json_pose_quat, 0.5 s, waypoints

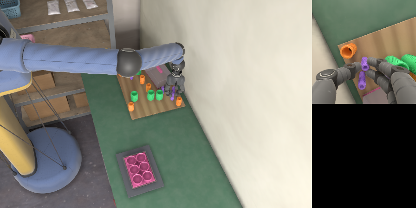R 939 -308 936, 0 0 -100, -89 45 0, 11, tips 0 -18 177, 15 16 179, -15 15 179. Camera 335 -1280 2363, 26 53 -81, 92 -38 5
{"arm": {"position": [0.939, -0.308, 0.936], "rotation": [0.000, 0.526, -0.851, -0.001], "gripper": 0.011, "thumb": [0.000, -0.018, 0.177], "index": [0.015, 0.016, 0.179], "middle": [-0.015, 0.015, 0.179]}}

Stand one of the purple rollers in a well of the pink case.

{"arm": {"gripper": 0.000, "thumb": [0.000, 0.000, 0.170], "index": [0.015, 0.001, 0.174], "middle": [-0.015, 0.001, 0.174]}}
